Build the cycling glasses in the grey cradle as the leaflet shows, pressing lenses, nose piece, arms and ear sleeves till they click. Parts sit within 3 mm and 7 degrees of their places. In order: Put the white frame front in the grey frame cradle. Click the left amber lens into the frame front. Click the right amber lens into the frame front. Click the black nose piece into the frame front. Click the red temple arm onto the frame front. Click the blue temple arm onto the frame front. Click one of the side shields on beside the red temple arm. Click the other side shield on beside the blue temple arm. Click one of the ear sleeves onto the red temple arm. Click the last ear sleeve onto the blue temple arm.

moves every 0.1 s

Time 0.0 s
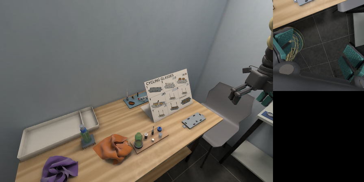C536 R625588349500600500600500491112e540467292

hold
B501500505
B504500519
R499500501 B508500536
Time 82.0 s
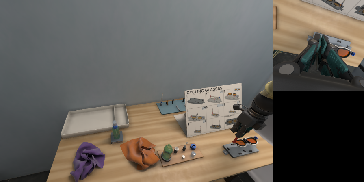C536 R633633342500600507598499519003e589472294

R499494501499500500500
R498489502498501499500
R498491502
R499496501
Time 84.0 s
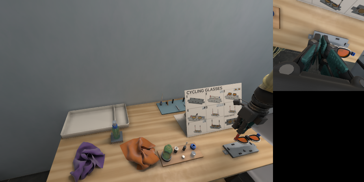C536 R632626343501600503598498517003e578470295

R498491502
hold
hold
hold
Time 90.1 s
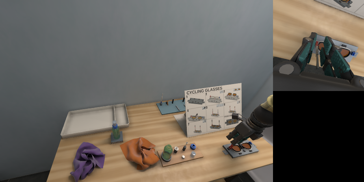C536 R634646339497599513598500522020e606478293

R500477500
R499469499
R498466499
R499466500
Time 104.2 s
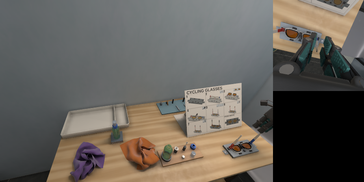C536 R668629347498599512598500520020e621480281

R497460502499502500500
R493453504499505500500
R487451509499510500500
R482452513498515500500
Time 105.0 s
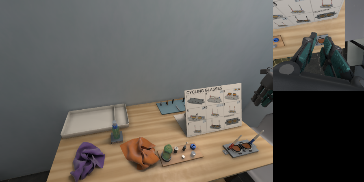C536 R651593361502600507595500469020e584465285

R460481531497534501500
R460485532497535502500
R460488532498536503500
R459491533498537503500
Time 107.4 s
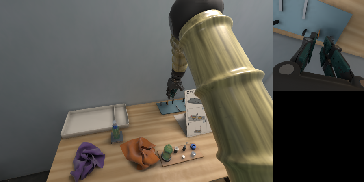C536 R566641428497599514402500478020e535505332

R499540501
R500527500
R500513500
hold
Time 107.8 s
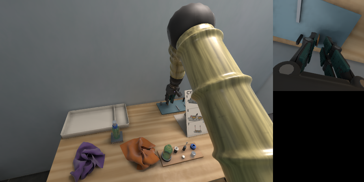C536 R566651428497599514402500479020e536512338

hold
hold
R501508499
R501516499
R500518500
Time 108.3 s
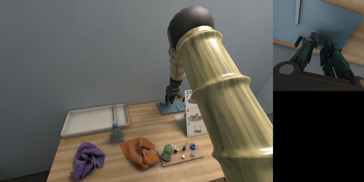C536 R566655428497599514402500479020e537514339

R500514500
R500512499
R500510499
R500506500
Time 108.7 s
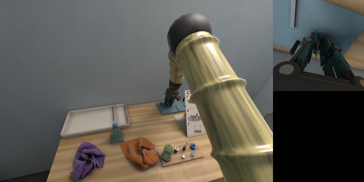C536 R566661428497599514402500479020e537517341

hold
hold
hold
R500500500500500500480
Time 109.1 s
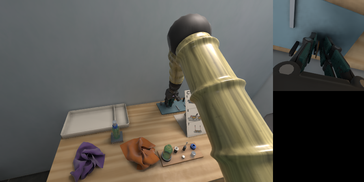C536 R566661428497599515402500479020e537518341

hold
hold
hold
hold
hold
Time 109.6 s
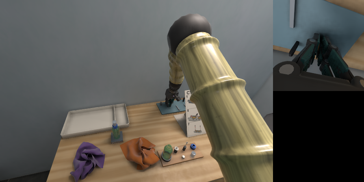C536 R566661428497599515402500479007e537518341

R500491499
R500480499
R497469496
R493463490
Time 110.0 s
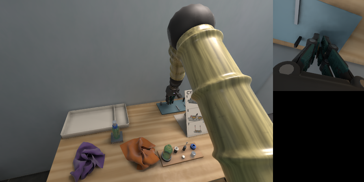C536 R565651426497599515402500479007e536513338

R486462480e492465476
R481464471e495461471
R481470463e491463469
R482477457e490466468
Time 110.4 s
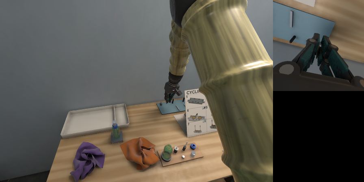C536 R558637413497599516402500479007e532496326

R485482454e502465468
R489485451499500500500e507467469
R496488449e506470470
R502491448e507473471
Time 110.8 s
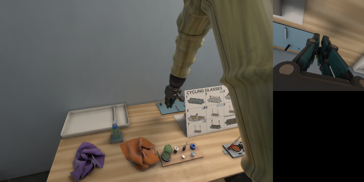C536 R554631391497599516402500479007e533482311

R508492449e512475472
R514493450e517477474
R521495452e522480476
R526496454e526482477
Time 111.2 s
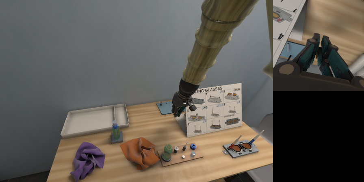C536 R561628370497599515402500479007e542471300

R530496457e526484479
R533496459e525486481
R536497462
R539497465
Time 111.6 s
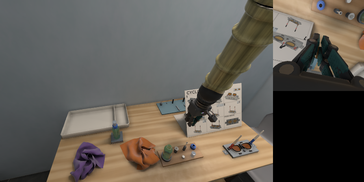C536 R576627352496599515402500479007e555465290

R542497468
R544497470
R545497472
R546497475
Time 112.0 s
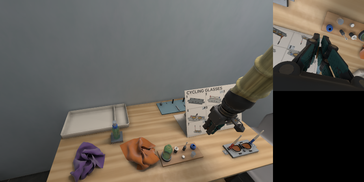C536 R595625340496599515402499479007e571462282

R548497477e530498485
R549497480e530499485
R551496483e527501488
R552497486e525503491
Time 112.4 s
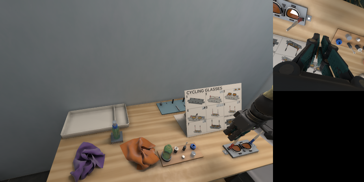C536 R617624331496599515402499479007e585461275

R551497490e525504493
R548499493e524506496
R536504497e520507502
R522508500e515507506
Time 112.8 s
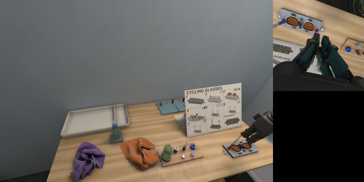C536 R634625329496599515402499479007e596464272

R509506501e507504505
Re501501502
R500499500
hold
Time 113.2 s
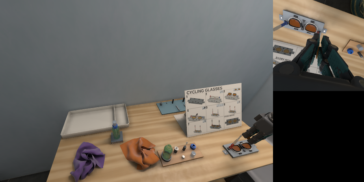C536 R636626329497599515402500479007e599465274

hold
hold
R499501502
R498502504
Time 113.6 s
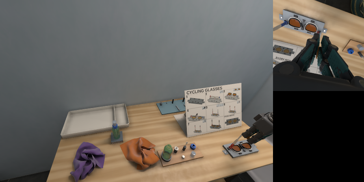C536 R636626330497599515402500479007e599465274

R499502504
R500502503
R500503501
R499505500
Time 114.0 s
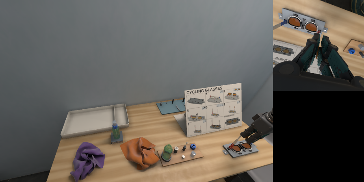C536 R636627331497599515402500479007e599466276

R499506500
R499507500
R499510500
R499513500
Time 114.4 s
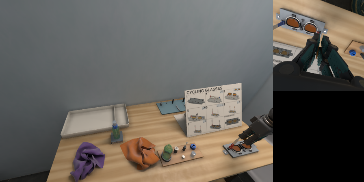C536 R636632331497599514402500479007e602468278

R500517500
R500520500
R500522500
R500523500
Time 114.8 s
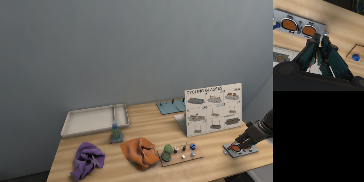C536 R636641331497599514402500479007e608472282

R499525500
R499525500
R499523500
R500520500
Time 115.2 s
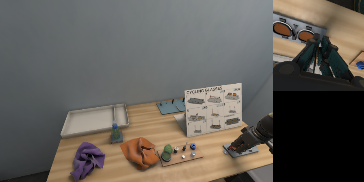C536 R635651331497599514402500479007e616480288

R500517500
R499514500
R499509500
hold
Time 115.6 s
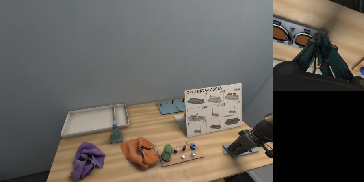C536 R635657331497599515402500479007e620484290

R500500500
R500501500
hold
hold
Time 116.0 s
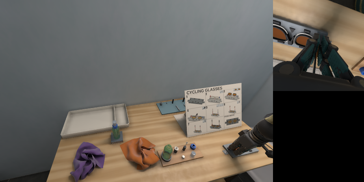C536 R636657331497599515402500479007e621485290

R500501500500501500512
hold
hold
R499499500
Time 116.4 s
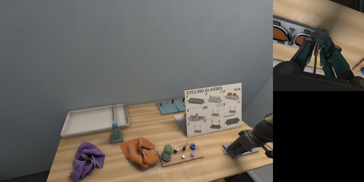C536 R636657331497599515402500480020e621485290

hold
hold
hold
R500489500
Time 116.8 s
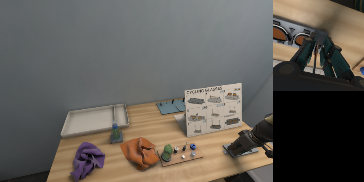C536 R635656331497599515402500480020e621485290

R500478500
R499470499e480479486
R499468499e478478485
R500467500e476478485
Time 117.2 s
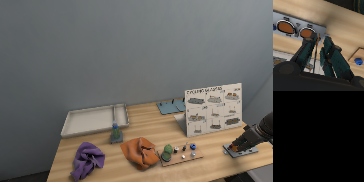C536 R636644330497599515402500480020e613476285

R500467501e474479485
R499467501e474481485
R499467500e474482485
R499463501e472481483
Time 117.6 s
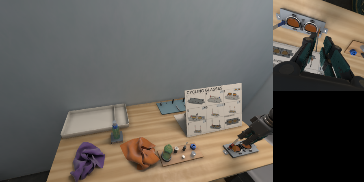C536 R635629331497599515402500480020e602467277

R499459503e469481482
R498454507e465482483
R497451513e463484486
R495452521e465488492
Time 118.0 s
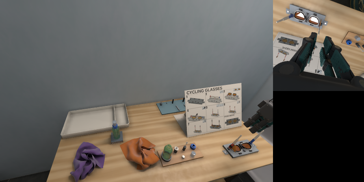C536 R635608335497599515402500480020e587459270

R494456529e469493498
R493463536e474498506
R492469541e479501513
R491475546e484504519
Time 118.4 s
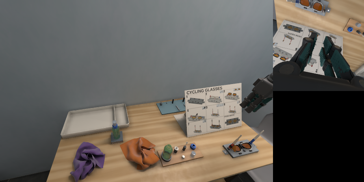C536 R632592351497599515402500480020e574458271

R491480549e488507523
R490485550e490510526
R490489551e493511528
R490493552e495513530
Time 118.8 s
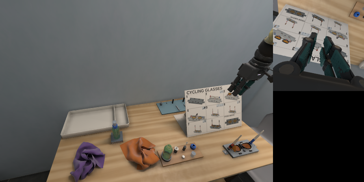C536 R627586373497599514402500480020e569462283

R490496552e496515531
R489499552e497518532
R489502552e498520533
R490506551e499522534
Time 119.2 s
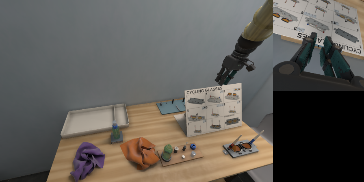C536 R623586396497599514402500480020e567470298

R490511550e500524535
R491518549e502527535
R491523547e503529535
R492530542
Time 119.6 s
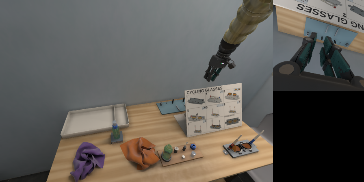C536 R619594418497599514402499480020e567482314

R493535538
R494541533
R495545528
R496548522
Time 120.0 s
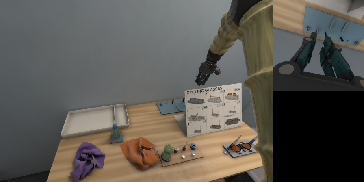C536 R616613431497599514402499480020e568497328

R497550518
R497552513
R498553510
R499552506
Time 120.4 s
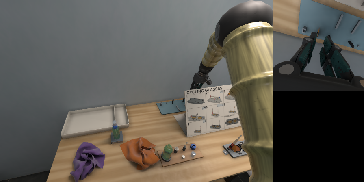C536 R615635437497599514402500480020e570511338

R500550503
R501540501
R501528500
R500513499
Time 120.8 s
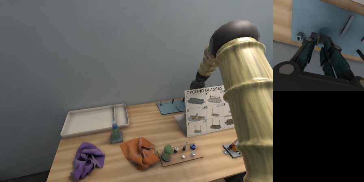C536 R615651438497599514402500480020e572521343

R500504499
hold
hold
hold
R499508500
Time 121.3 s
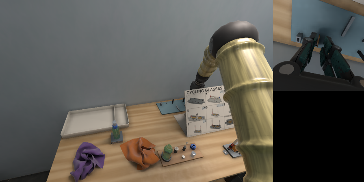C536 R615651438497599515402500480020e573522344

R499517500
R499519500
R500515500
R500511500
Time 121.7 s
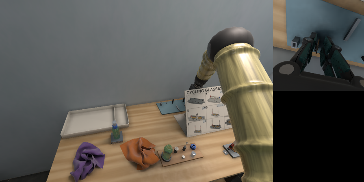C536 R615659438497599515402500480020e573526345

R499510499
hold
R500502500
hold
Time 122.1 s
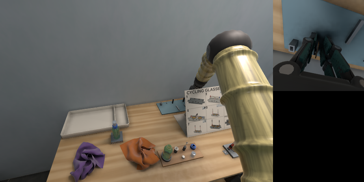C536 R615661438497599515402500480020e574528346

hold
R500500499500500500480
hold
hold
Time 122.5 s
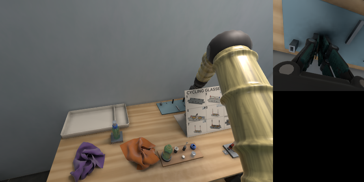C536 R615661438497599515402500480007e574528346

hold
hold
hold
R499491500
R499480500e501487494
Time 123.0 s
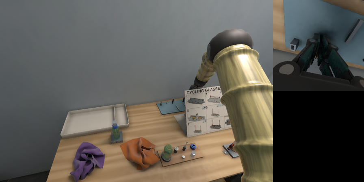C536 R614659438497599515402500480007e574527346

R500467500
R501459499
R501453498
R501449496
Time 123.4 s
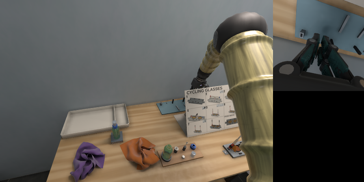C536 R615640437497599515402500480007e573517341

R502447494
R504447493
R505448490
R506449487
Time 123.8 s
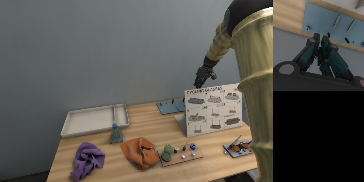C536 R617618434497599515402500480007e570503333

R509450483
R511452480
R514457474
R517462469
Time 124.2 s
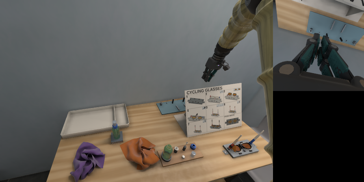C536 R622597424497599515402500480007e570490322

R520469463
R522477459e510474470
R524487456e513477471
R525496454e513480473
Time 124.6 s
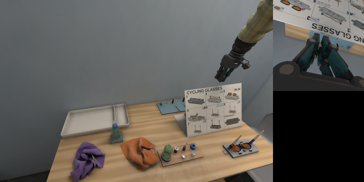C536 R632589406497599516402500480007e574479309

R525504454e514484475
R525509454e515487477
R524513455e517489479
R523516456e518491481
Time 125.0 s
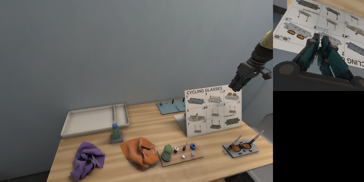C536 R643594386497599515402500480007e581472298

R524517456e519493481
R523517456e520494481
R523517456499501499500e520495481
R523517456e521496481
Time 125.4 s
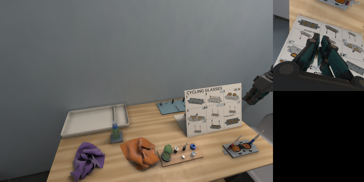C536 R654602366497599515402500481007e591469289

R524517456e522498482
R523518457
R522520458
R522523459
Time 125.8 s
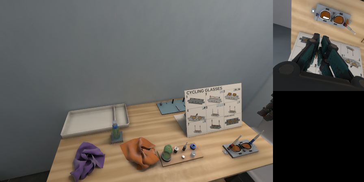C536 R664610347497599515402500481007e601469281

R520528462
R516532468
R510530480
R505524491
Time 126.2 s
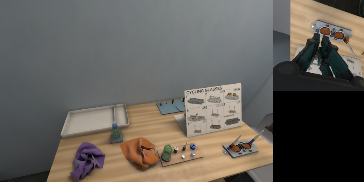C536 R670624336497599515402500481007e613473277

R501512497
hold
hold
R499499500
